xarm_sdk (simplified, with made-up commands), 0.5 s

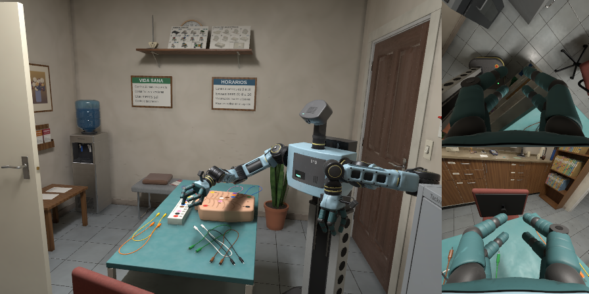R 696 -191 213, 90 27 -35, 33 -93 13, 23, tips 19 -20 131, 19 20 131, -19 20 131, -19 -20 131. L 369 321 211, 0 10 -99, 100 0 0, 23, tips 19 19 131, 19 -20 131, -19 -20 131, -19 19 131. Base. Camera 1261 869 693, -56 -80 -19, -82 57 2
right.set_servo_cartesian([695.8, -190.5, 213.1, 159.8, -68.2, 38.4])
right.set_gripper_position(176)
right.move_thumb(18.6, -19.7, 131.0)
right.move_index(18.6, 19.7, 131.4)
right.move_middle(-18.6, 19.6, 131.4)
right.move_ring(-18.6, -19.7, 131.4)
left.set_servo_cartesian([368.6, 320.7, 210.6, -179.9, -5.8, 90.2])
left.set_gripper_position(173)
left.move_thumb(18.6, 19.3, 130.8)
left.move_index(18.6, -19.7, 130.7)
left.move_middle(-18.6, -19.7, 130.7)
left.move_ring(-18.6, 19.5, 131.3)
base.move(0.0, 0.0, 0.0)

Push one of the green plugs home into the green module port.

right.set_servo_cartesian([688.0, -152.2, 203.8, 179.5, -65.2, 22.2])
right.set_gripper_position(174)
right.move_thumb(18.6, -19.8, 130.3)
right.move_index(18.6, 19.6, 131.4)
right.move_ring(-18.6, -19.6, 131.4)
left.set_servo_cartesian([368.5, 320.3, 210.9, -179.9, -5.8, 90.2])
left.set_gripper_position(175)
left.move_thumb(18.6, 20.0, 130.7)
left.move_index(18.6, -20.0, 130.8)
left.move_middle(-18.6, -20.0, 130.8)
left.move_ring(-18.6, 20.1, 130.7)
